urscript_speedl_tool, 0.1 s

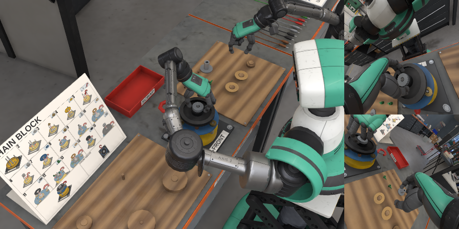R 258 959 1103, -1 100 1, -100 -1 6, 23, tips 15 20 124, 16 73 126, 6 43 75, -10 40 66, -21 39 60. L 91 1010 866, -1 100 1, -97 -1 23, 43, tips 15 -17 124, 24 -76 125, 7 -76 125, -10 -41 66, -22 -40 59. Base. Camera 2048, 0 77 63, 100 0 0

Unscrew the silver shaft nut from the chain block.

speedl(in_tool([0.000, 0.000, 0.000, 0.00, 0.00, 0.00]), a=5) # right
rq_move(194) # right
set_thumb([0.000, 0.000, 0.000]) # right
set_index([0.000, 0.000, 0.000]) # right
set_middle([0.000, 0.000, 0.000]) # right
set_ring([0.000, 0.000, 0.000]) # right
set_little([0.000, 0.000, 0.000]) # right
speedl(in_tool([0.000, 0.000, 0.000, -0.01, -0.03, 0.92]), a=5) # left
rq_move(139) # left
set_thumb([0.000, 0.000, 0.000]) # left
set_index([0.000, 0.000, 0.000]) # left
set_middle([0.000, 0.000, 0.000]) # left
set_ring([0.000, 0.000, 0.000]) # left
set_little([0.000, 0.000, 0.000]) # left
set_base([0.000, 0.000, 0.00])
